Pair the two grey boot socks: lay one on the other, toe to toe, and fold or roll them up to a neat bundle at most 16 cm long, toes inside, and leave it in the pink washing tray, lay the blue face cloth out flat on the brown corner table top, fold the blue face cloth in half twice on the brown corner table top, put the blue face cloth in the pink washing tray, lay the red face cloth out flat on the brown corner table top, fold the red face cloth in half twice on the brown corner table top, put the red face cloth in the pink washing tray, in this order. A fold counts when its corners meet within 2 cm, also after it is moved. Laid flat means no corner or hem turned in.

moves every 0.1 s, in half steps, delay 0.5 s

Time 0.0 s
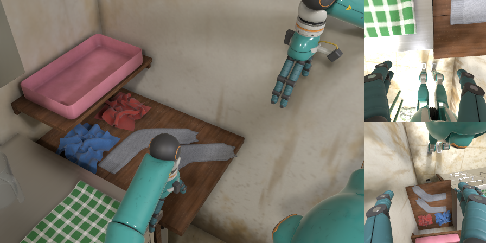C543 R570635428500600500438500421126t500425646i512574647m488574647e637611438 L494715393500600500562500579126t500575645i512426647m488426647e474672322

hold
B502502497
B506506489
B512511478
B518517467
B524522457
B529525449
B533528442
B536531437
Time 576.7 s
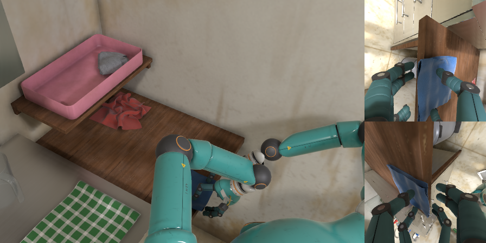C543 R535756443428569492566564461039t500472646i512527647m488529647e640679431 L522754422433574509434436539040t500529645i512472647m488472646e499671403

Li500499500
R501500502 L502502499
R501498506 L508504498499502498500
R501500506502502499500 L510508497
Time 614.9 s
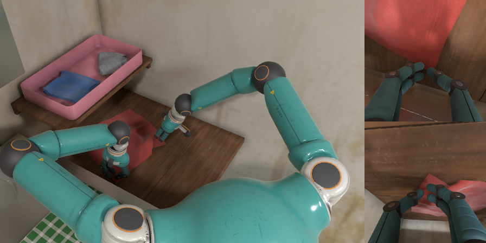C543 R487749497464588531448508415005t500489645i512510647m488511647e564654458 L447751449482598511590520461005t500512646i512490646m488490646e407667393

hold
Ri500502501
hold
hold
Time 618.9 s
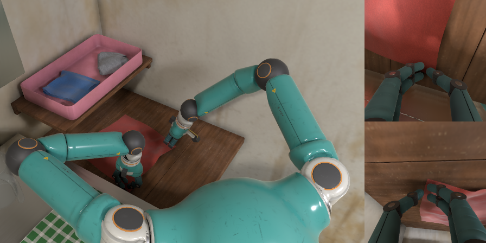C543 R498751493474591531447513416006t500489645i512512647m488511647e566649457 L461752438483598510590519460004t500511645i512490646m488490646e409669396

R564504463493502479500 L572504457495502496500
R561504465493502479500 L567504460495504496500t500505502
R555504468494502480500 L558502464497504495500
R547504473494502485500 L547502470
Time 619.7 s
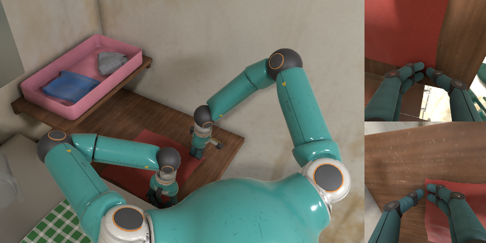C543 R523752478500597524449521417005t500489645i512510647m488511647e572640456 L490753419490599506590511458004t500510645i512490646m488490646e422675409

Ri500501500
Lt500504501
R501490497t500491500i500510500m500508500 L497492504500498500500t500513500i500492500m500491500
R498468492498500501500t500483500i500521499m500517500e522492499 L492470511500492500500t500524499i500483500m500483500
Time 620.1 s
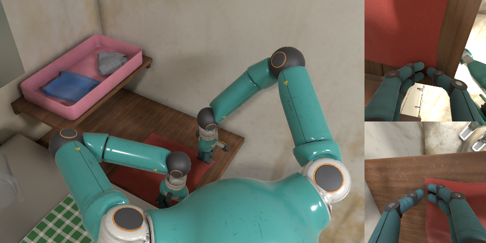C543 R530752474508597521449522417005t500489645i512511647m488511647e573639455 L497752415492600504590509457005t500512646i512490646m488490646e428678414

R491456487496500502500t500478500i500524499m500522500e530492500 L485456526499480498500t500526498i500478500m500478500
R490458481494500501500i500516500 L475460543501468497500t500514499m500483500
R486472474494500501500i500507500 L469472556501460497500t500504500
R483488468495500503500 L463486563501456497500
R482498467493500504500m500502500 L462496564501454497500t500498500i500498500
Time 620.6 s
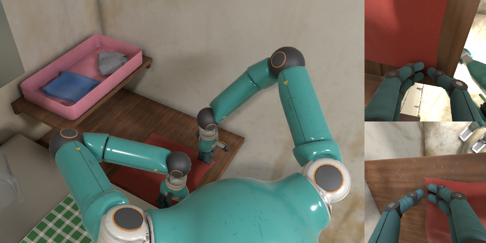C543 R530751474508597521449522417008t500487645i512513647m488512647e574638455 L497752415492600504590509457010t500515646i512488646m488488646e428678414

R483498468492500502500 L462498564501452497500t500499500
R483498468492500502500 L463498566501452497500
R483500468492500502500 L463500566501454497500e494494494
R485500467493500504500 L462500564501454497500
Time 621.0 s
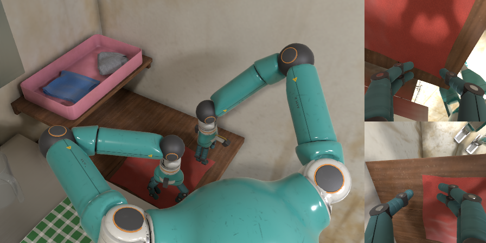C543 R528743470507598518449519416050t500466646i512534647m488532647e578635454 L492743424493600503597507478052t500537645i512468646m488468646e423672410

R485498467493500504500 L463498563501454497500
R483500468492500502500 L463498563502454499500
R483500468492500502500 L462498564502454499500
R483500468493500504500 L463498563503454496500
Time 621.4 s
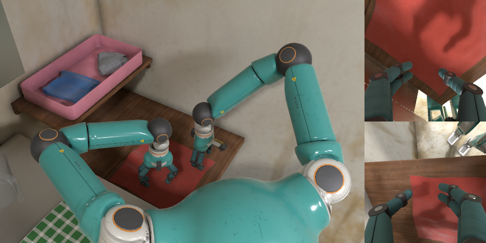C543 R524742462505599512449513415052t500465646i512534646m488534647e577635454 L484743438495600500599505515052t500536645i512466646m488466646e420672407

R484498470493500504500 L466498559503456496500
R488498473494500501500 L468500554502460499500
R489500474494500501500 L473500546502466499500
R490500481495500503500 L478498539502472499500
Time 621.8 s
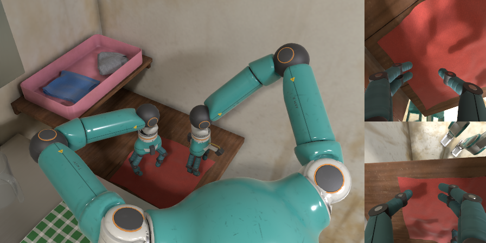C543 R520742455503600507448507415052t500465646i512534646m488534647e575635454 L476742453496600499587504548052t500536645i512466646m488466646e420672407

R492500486496500502500 L483498532500478500500
R494500489 L488500520500486500500
R497500495 L495500507
hold
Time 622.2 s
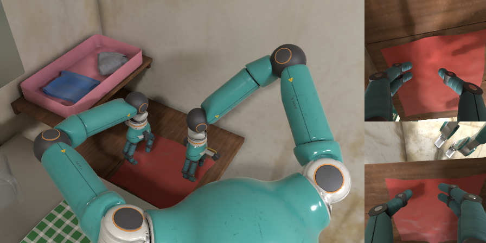C543 R516742448501600501448502414052t500465646i512534646m488534647e573636454 L467742467499600499564502577052t500536645i512466646m488466646e422673409

hold
hold
R496514502 L501514502
R494540506 L500534504500498500500
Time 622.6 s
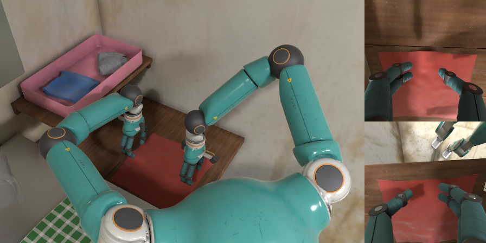C543 R514742445500600499448499414052t500465646i512534646m488534647e572636454 L464742473500600499552501585052t500536645i512466646m488466646e424674411

R492554506 L498540505
R491550505 L497528506500498500500
R493534504 L499512503
R498518501 L500500500
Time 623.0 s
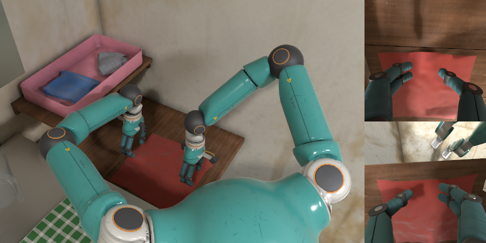C543 R514742445500600499448499414052t500465646i512534646m488534647e572636454 L464742473500600499553501585052t500536645i512466646m488466646e424674410

R500508500 L500498500
L501502502
R503506501 L501506502
hold
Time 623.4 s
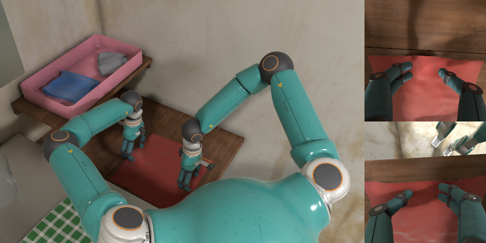C543 R512752446500600499448499414052t500465646i512534646m488534647e567643455 L463749474500600499551501586052t500535645i512466646m488466646e425677411

Rt500499500
Ri500500501
hold
Rm500501500
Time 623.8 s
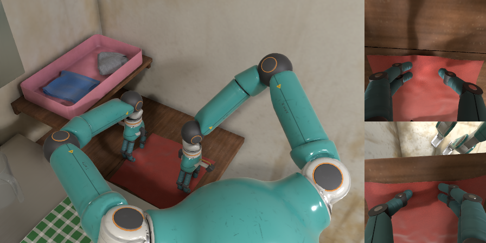C543 R512753446499600499448499414052t500465645i512534646m488533646e566644456 L464749474500600499551501586052t500536645i512466646m488466646e425677411

hold
R501504502m500502501 L498502501
hold
L500504500
hold
Rt500499501
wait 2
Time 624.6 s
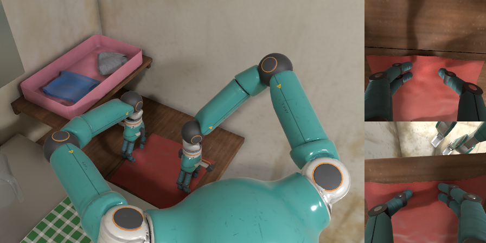C543 R512753446499600499448499414052t500465645i512534646m488534646e567644456 L464749474500600499551501586052t500536645i512466646m488466646e425678411

L500502500
R502504499 L500504500
hold
Rm500502500 L498502501
L498502501
hold
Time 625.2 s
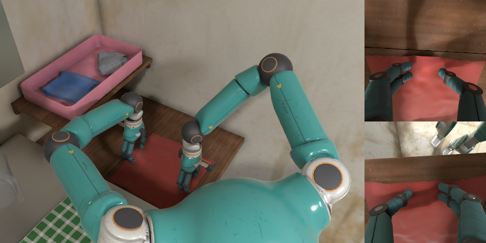C543 R512753446499600499448499414052t500465646i512534647m488534647e567644456 L464750474500600499551501586052t500535645i512466646m488466646e425678411

Rt500498499
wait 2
L501502502
Ri500501500
L500504500
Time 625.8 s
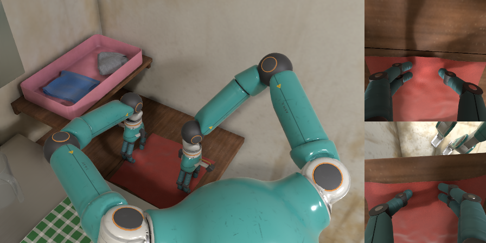C543 R512753446499600499448499414052t500465645i512534647m488534647e567644456 L463751474500600499551501586052t500535645i512466646m488466646e425678411

Rt500499501
L500502500
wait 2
Rt500505500i500495500m500495500 Lt500495500i500505500m500505500
R501504502500500500500
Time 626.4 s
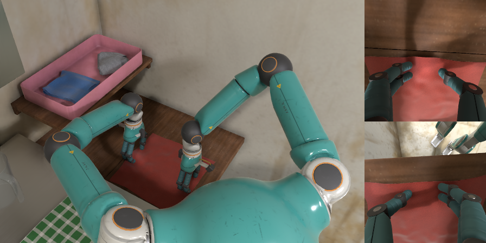C543 R512753446499600499448499414053t500464645i512534646m488534647e567644456 L463751474500600499551501586052t500536645i512466646m488466646e425679412

Rt500505500
Rt500505500i500495500m500495500 Lt500495500i500505500m500505500
R502506499t500505500i500495500m500495500 Lt500495500i500505500m500505500
R502504499497500499500t500505500m500495500 Lt500495500i500505500m500505500
Rt500505500i500495500m500495500 L500502500498498501500t500495500i500505500m500505500
Rt500506500i500495500m500495500 Lt500495500i500505500m500505500
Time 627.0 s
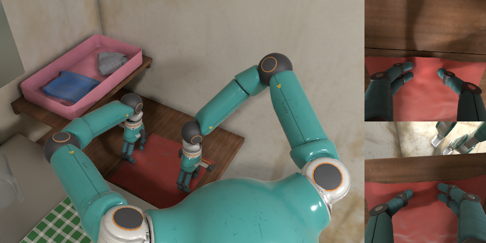C543 R512753446499600499448499414048t500467646i512532646m488532647e567644456 L463751474500600499551501586046t500532645i512469647m488469646e425679412

Rm500495500 Lt500495500i500505500m500505500
R501504497498500501500t500506500i500495500m500495500 Lt500495500i500505500m500505500
Rt500506500i500496500m500495500 Lt500495500i500505500m500505500
Rt500506499i500496500m500495500 Lt500496500i500505500m500505500
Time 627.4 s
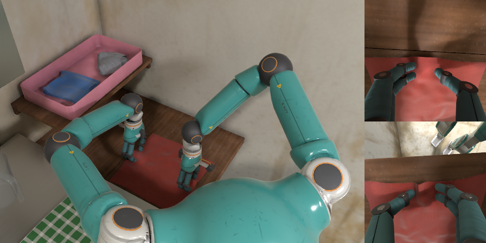C543 R512753446499600499448498414040t500471646i512527646m488527647e567644456 L464751474500600499551501586035t500527645i512474646m488474646e425679412

Rt500506499i500495500m500495500 L500500500498500501500t500496500i500505500m500505500
R501504497496500502500t500506499m500495500 Lt500496500i500505500m500505500
Rt500505500i500496500m500495500 Lt500496500i500505500m500505500
Rt500504500i500496500m500495500 Lt500496500i500505500m500505500
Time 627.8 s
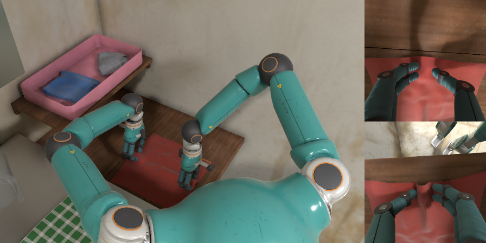C543 R512753446499600499448498415031t500474646i512522646m488522647e567644456 L464752474499600498551502586024t500521645i512480646m488480646e426679412

Rt500504500i500496500m500495500 Lt500496500i500505500m500505500
Rt500505500i500496500m500495500 Lt500496500i500505500m500505500
R499506498i500495500m500495500 Lt500496500i500505500m500505500
Rt500505500m500495500 Lt500496500i500505500m500505500
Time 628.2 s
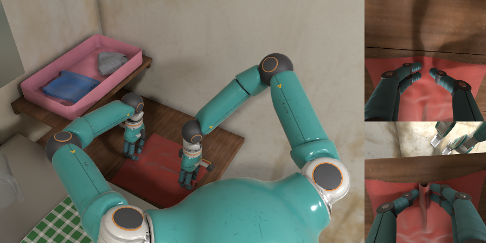C543 R512753446499600498448497415021t500479645i512517646m488516647e568644456 L464751474499600498551503586013t500516645i512485647m488486647e426679412

R502504499t500505500i500495500m500495500 Lt500496500
Ri500495500m500495500 Lt500499500i500501500m500501500
Rt500505500m500495500 Lt500496498i500504498m500504498
Rt500505500i500495500m500495500 Lt500491496i500508497m500508497
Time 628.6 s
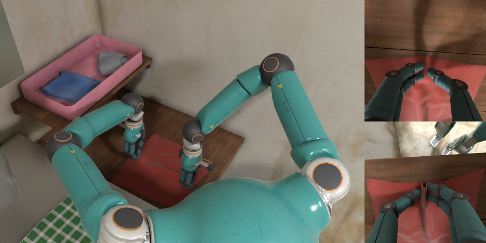C543 R512753446498600498448497415011t500484645i512512646m488511647e568645456 L464751474499600497551503586002t500511645i512492647m488492647e426679412

Ri500495500m500495500 Lt500486493i500511495m500511495
Rt500506499i500494499 Lt500490495i500508496m500508496
Rt500505498i500497498m500496498 Lt500497499i500503499m500503499
Rt500511495i500492496m500491496 L500498500t500501500i500499500m500499500
